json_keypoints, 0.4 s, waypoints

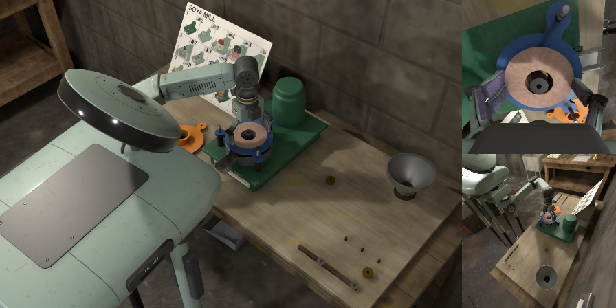R 623 64 151, 0 0 -100, -93 37 0, 110. Base. Camera -303 -647 1285, 53 45 -72, 61 -79 -5
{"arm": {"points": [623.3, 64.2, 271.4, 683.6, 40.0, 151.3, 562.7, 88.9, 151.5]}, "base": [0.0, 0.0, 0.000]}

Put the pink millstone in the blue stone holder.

{"arm": {"points": [623.4, 64.8, 269.3, 688.3, 38.6, 149.3, 558.5, 90.9, 149.3]}, "base": [0.1, 0.0, 0.000]}
